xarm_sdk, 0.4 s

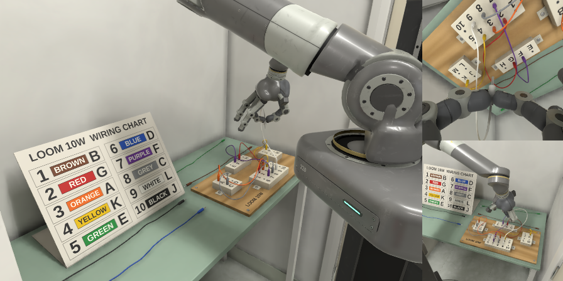R -14 -543 218, 1 -29 -96, 99 -10 4, 1, tips 0 -14 158, 30 95 176, 0 10 161, -30 95 176. Base. Camera 464 377 562, -27 -88 -38, -96 29 1
arm.set_servo_cartesian([-14.3, -543.2, 217.5, 177.7, 16.6, 83.6])
arm.set_gripper_position(7)
arm.move_thumb(0.0, -14.2, 157.9)
arm.move_index(30.3, 94.5, 176.4)
arm.move_middle(0.0, 10.3, 160.9)
arm.move_ring(-30.3, 94.5, 176.3)
base.move(0.0, 0.0, 0.0)

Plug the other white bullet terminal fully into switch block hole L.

arm.set_servo_cartesian([-75.8, -598.3, 173.8, 178.9, 31.1, 93.2])
arm.set_gripper_position(0)
arm.move_thumb(0.0, -4.2, 151.0)
arm.move_index(30.3, 94.6, 176.3)
arm.move_middle(0.0, -7.7, 148.9)
arm.move_ring(-30.3, 94.9, 176.6)
